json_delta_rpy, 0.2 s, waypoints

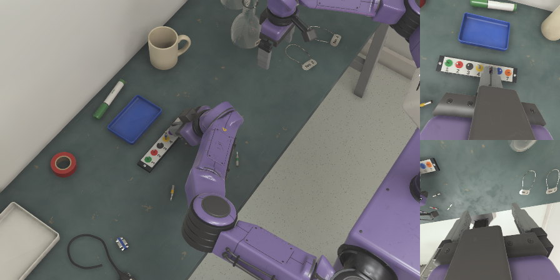R 525 -250 195, 0 0 -100, 0 -100 0, 94. L 643 0 39, 64 0 -77, 0 -100 0, 6. Camera 67 748 1546, 28 -44 -86, -82 -57 3

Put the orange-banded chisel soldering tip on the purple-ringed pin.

{"right": {"position": {"x": 0.0, "y": -0.1, "z": 0.0}}, "left": {"position": {"x": 0.1, "y": 0.0, "z": -6.7}, "rotation": {"roll": 0.0, "pitch": -0.1, "yaw": 0.0}, "grip": 0.00}}
